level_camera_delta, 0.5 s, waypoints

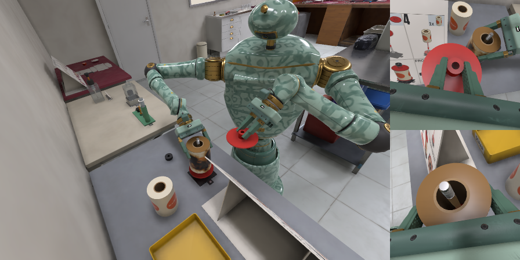R -37 534 527, 38 65 -67, -87 0 -49, 94. L 127 423 490, -72 65 -26, -34 0 94, 27. Base. Camera 1457, -6 63 78, 99 10 0

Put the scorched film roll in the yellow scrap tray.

R501377501499500500490 L501499501500500500490 B500500500
